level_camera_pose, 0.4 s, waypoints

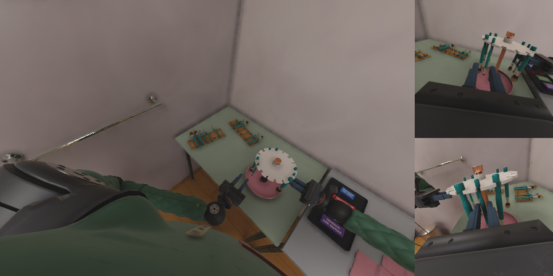R 396 643 276, -74 0 67, 67 0 74, 15. L 170 637 277, 68 7 73, 73 1 -68, 25. Base. Camera 1566, 0 77 64, 100 0 0
R599661319426500567567500574015 L542659319568507573573501432025 B500500500

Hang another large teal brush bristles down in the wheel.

R603661315426500567567500574015 L537659326561518577579501438025
